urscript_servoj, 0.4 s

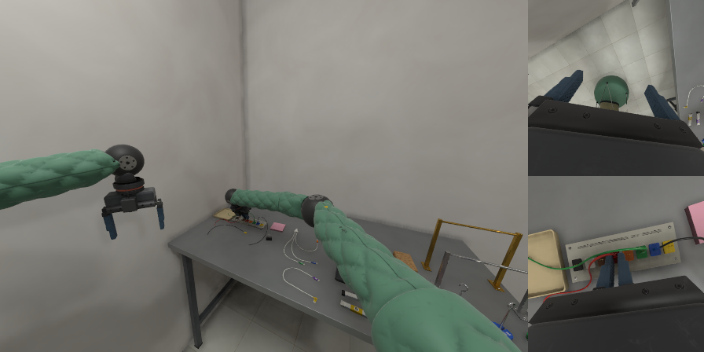R joints 88 27 -100 53 62 -79 84, 1098 -367 45, 28 -46 -85, -79 -61 7, 8. L joints 104 38 -88 106 103 -97 69, 733 100 294, 0 0 -100, 0 -100 0, 110. Torso joints 585. Camera 151 -40 593, 87 -41 -27, -43 -90 0
servoj([1.5382, 0.4689, -1.7406, 0.9264, 1.0818, -1.3733, 1.4616]) # right
rq_move(235) # right
servoj([1.8135, 0.6671, -1.5416, 1.8497, 1.7949, -1.6868, 1.1983]) # left
rq_move(0) # left
set_torso([0.585])

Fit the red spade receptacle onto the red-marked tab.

servoj([1.5350, 0.4639, -1.7395, 0.9227, 1.0800, -1.3728, 1.4636]) # right
rq_move(254) # right
